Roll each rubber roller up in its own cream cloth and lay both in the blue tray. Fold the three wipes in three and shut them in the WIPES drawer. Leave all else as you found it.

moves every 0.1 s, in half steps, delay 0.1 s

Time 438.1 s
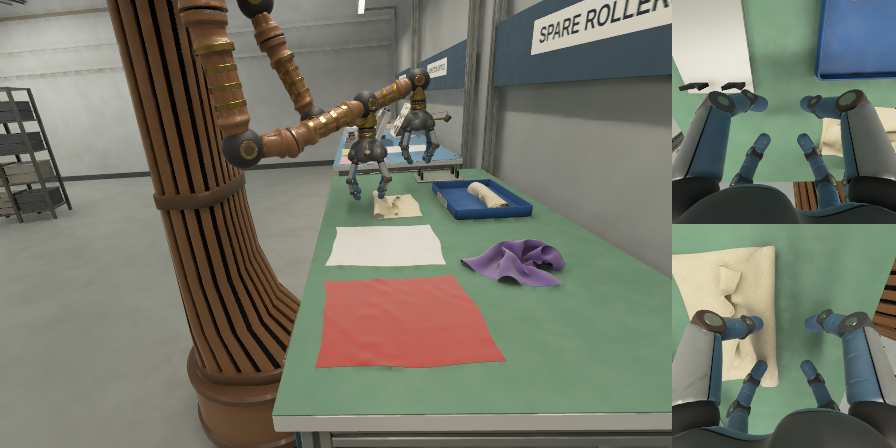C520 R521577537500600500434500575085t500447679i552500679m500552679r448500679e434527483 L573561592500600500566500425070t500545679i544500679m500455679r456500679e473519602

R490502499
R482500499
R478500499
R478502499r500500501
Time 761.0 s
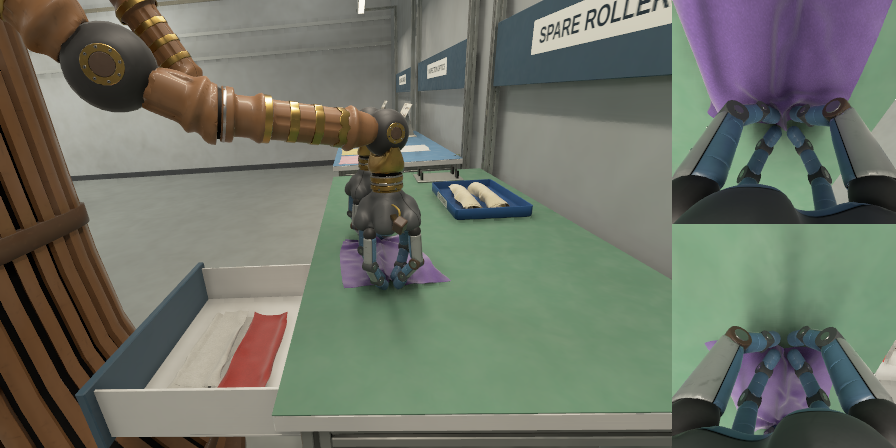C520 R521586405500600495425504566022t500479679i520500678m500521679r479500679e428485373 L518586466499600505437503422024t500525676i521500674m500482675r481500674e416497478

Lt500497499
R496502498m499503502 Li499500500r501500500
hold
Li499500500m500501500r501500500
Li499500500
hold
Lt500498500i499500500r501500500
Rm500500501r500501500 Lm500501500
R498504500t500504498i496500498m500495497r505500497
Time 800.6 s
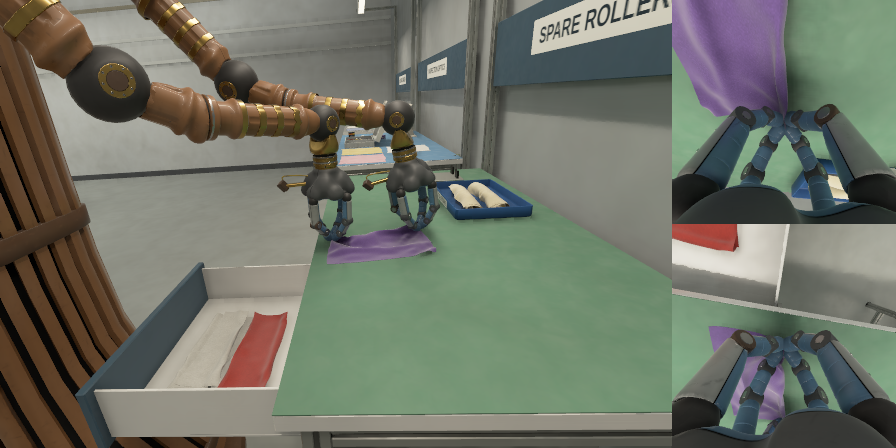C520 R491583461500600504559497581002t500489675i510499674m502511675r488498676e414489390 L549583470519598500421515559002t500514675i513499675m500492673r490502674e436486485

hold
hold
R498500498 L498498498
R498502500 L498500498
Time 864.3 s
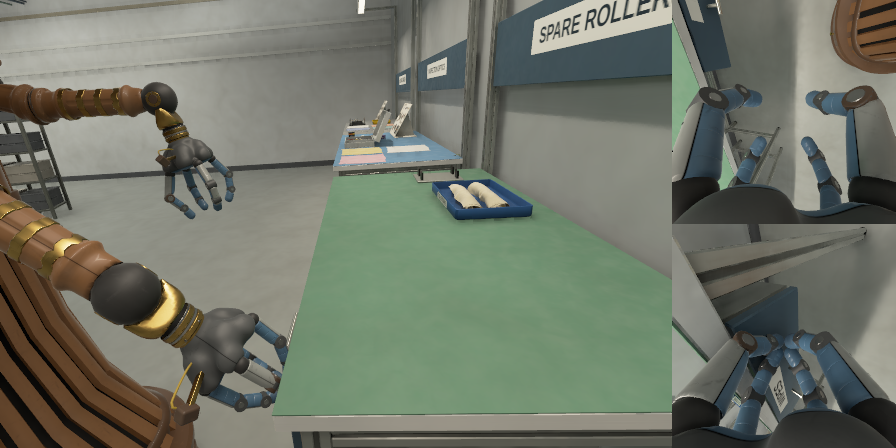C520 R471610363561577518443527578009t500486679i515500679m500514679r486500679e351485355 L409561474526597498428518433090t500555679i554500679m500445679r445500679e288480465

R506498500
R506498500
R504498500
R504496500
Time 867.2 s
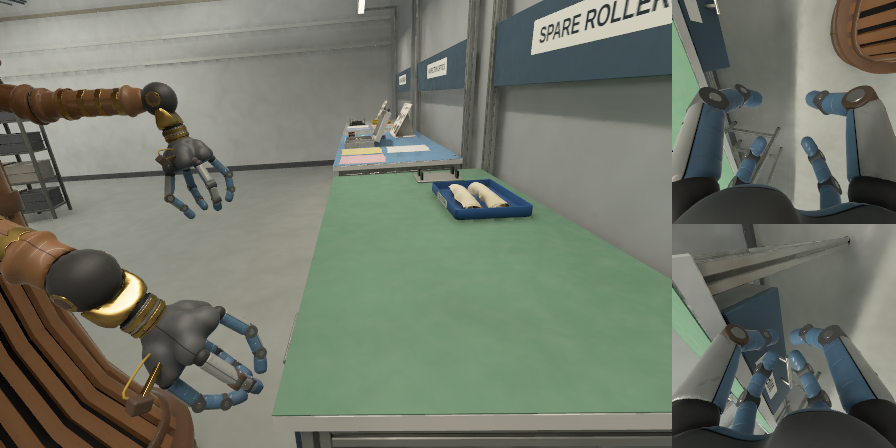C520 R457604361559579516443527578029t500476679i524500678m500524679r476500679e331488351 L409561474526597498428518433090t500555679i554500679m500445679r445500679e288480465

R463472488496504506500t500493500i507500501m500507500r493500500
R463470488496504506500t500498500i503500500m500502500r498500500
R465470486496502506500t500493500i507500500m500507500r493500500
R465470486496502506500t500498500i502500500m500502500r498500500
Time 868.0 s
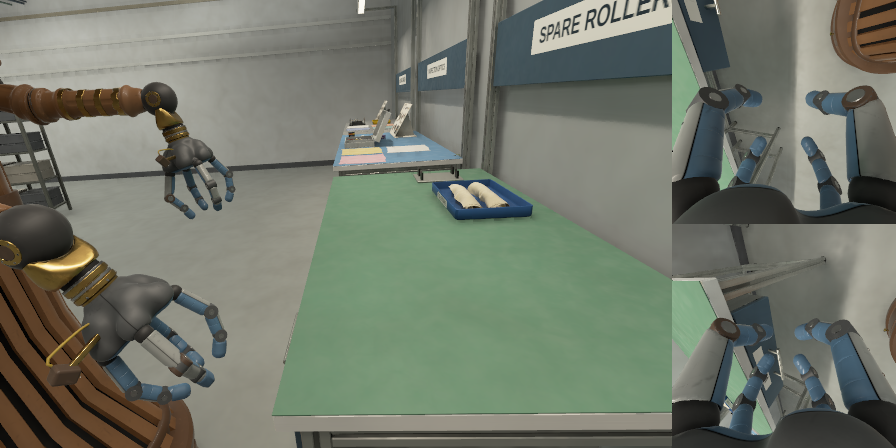C520 R442592355553584509444527578050t500464679i535500679m500535679r465500679e311488346 L409561474526597498428518433090t500555679i554500679m500445679r445500679e288480465

R469470488496502506500t500493500i508500500m500507500r493500500
R469470488498502504500t500498500i503500500m500502500r497500500
R469470488496502504500t500493500i507500500m500507500r492500500
R469470490t500498500i502500500m500502500r497500500
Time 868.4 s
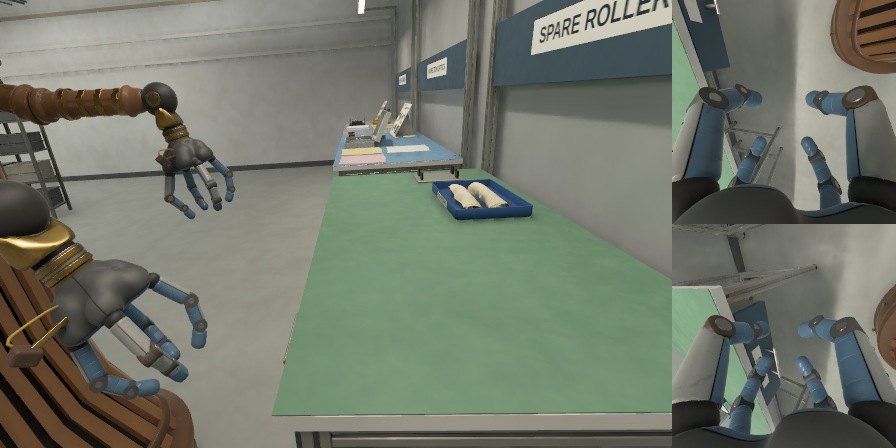C520 R434585351550587505445527579062t500459679i541500679m500541679r460500679e303486344 L409561474526597498428518433090t500555679i554500679m500445679r445500679e288480465

R469470490498502502500t500493500i507500500m500507500r493500500
R469470490498502504500t500498500i502500500m500502500r498500500
R472470491498500504500t500493500i507500500m500507500r493500500
R470470492498500504500t500499500i502500500m500503500r498500500
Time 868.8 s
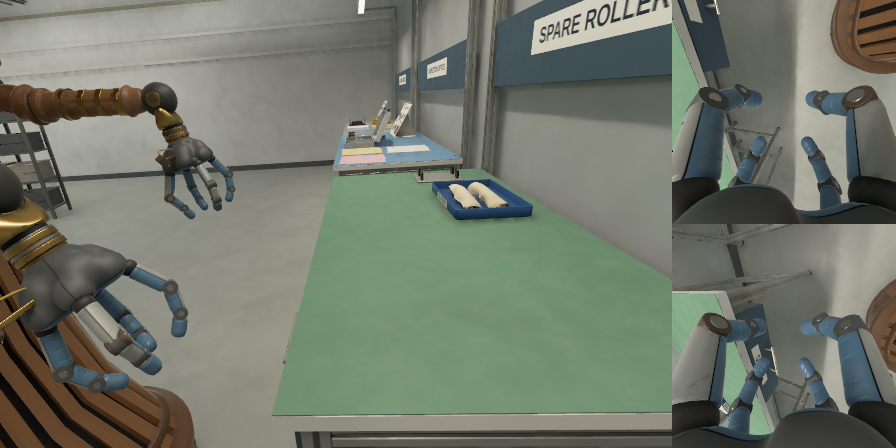C520 R428578349548588503445527579073t500453679i546500679m500546679r454500679e296485343 L409561474526597498428518433090t500555679i554500679m500445679r445500679e288480465

R471468489496502502500t500494500i507500500m500508500r493500500
R471468489496502502500t500499500i502500500m500502500r498500500
R472470491498502504500t500493500i507500500m500507500r493500500
R474470491498502504500t500498500i502500500m500502500r498500500
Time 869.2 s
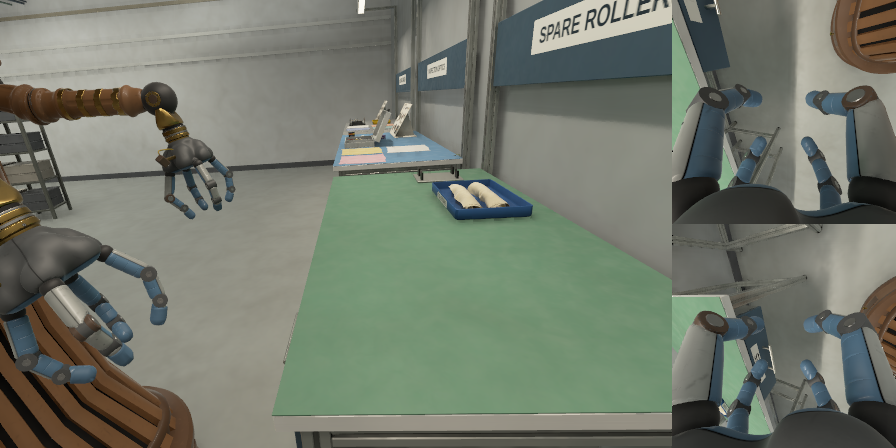C520 R421572347546589500445528579083t500449679i551500679m500552679r449500679e289483342 L409561474526597498428518433090t500555679i554500679m500445679r445500679e288480465

R478472493t500493500i507500500m500507500r493500500
R480476493498502502500t500499500i502500500m500502500r498500500
R482480493t500494500i507500500m500507500r493500500
R484482497498500502500t500499500i502500500m500502500r498500500
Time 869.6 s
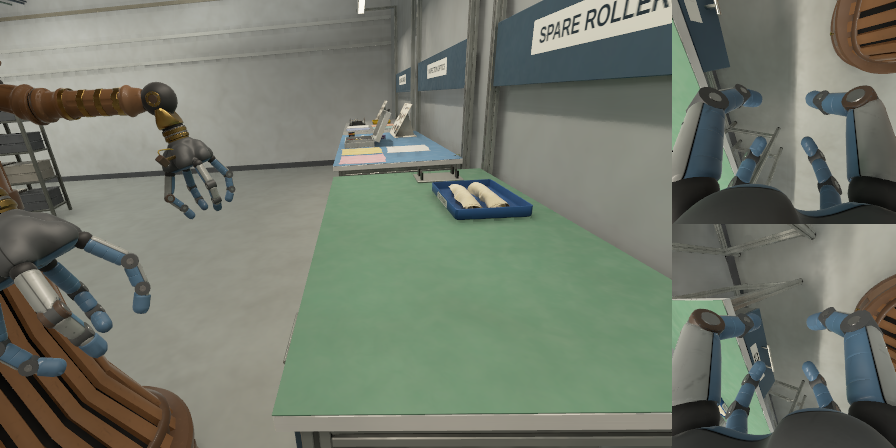C520 R417566345544590499446528580094t500443679i556500679m500557679r444500679e285481341 L409561474526597498428518433090t500555679i554500679m500445679r445500679e288480465

R488484497498500502500t500493500i507500500m500507500r493500500
R490488497t500494500i506500500r494500500
R494494498m500505500
hold
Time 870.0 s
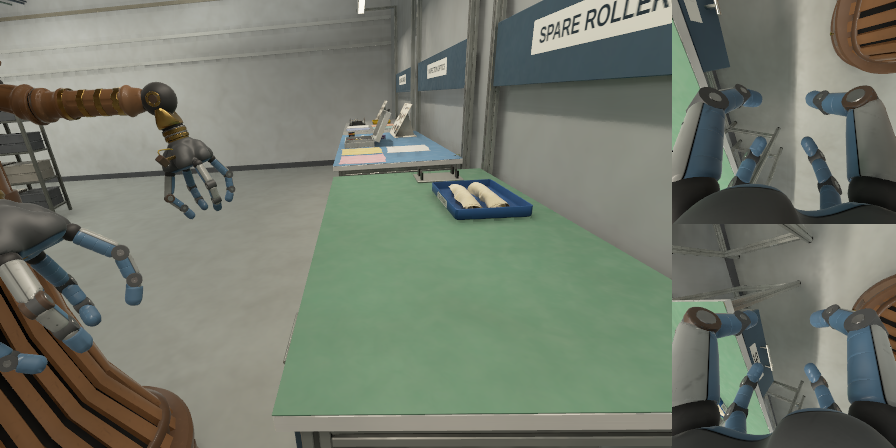C520 R414563344543590498446528579107t500437679i563500679m500563679r437500679e282480340 L409561474526597498428518433090t500555679i554500679m500445679r445500679e288480465

hold
hold
hold
R498498500
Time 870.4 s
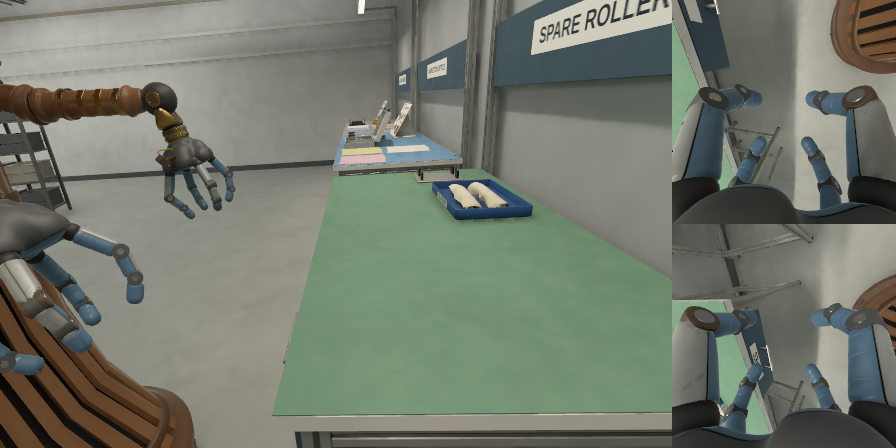C520 R414563344543590498446528579109t500435679i564500679m500564679r436500679e282480340 L409561474526597498428518433090t500555679i554500679m500445679r445500679e288480465

hold
hold
hold
hold
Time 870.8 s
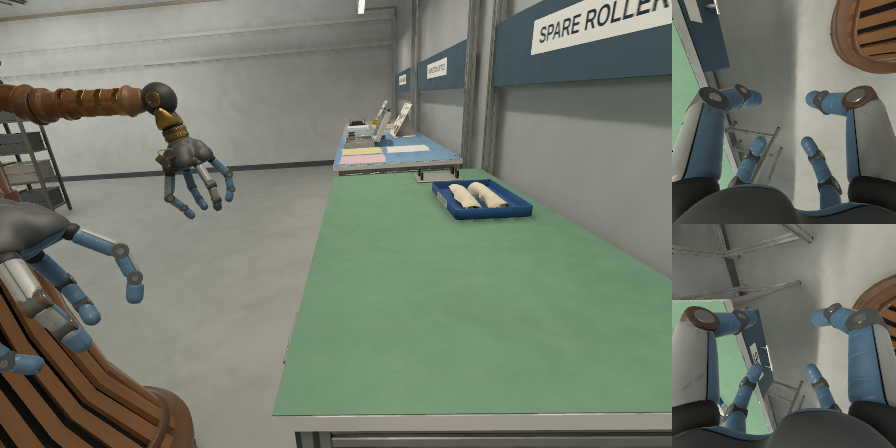C520 R414563344543590498446528579109t500435679i564500679m500564679r436500679e282480340 L409561474526597498428518433090t500555679i554500679m500445679r445500679e288480465

done
